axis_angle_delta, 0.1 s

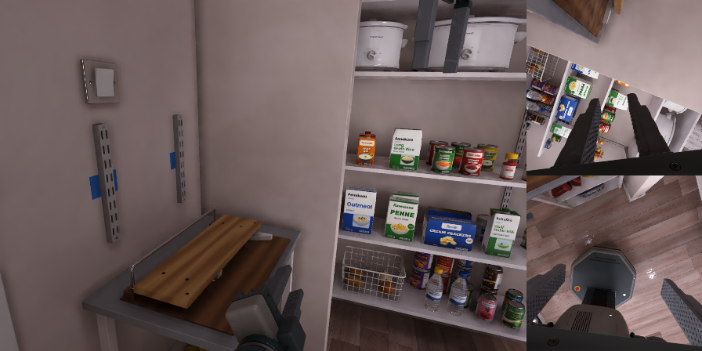R 441 -33 1292, 0 0 -100, 0 -100 0, 128. L 493 281 918, 55 -83 -7, 44 23 87, 36. Base. Camera 184 609 1238, 73 -62 -27, -64 -77 3

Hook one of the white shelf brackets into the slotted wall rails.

right position: 0.0 0.0 0.0; rotation: 0.97 -0.25 -0.01 0.1
left position: 4.5 -4.1 -2.1; rotation: 0.32 0.93 0.19 5.1
base: 0.0 0.0 0.0
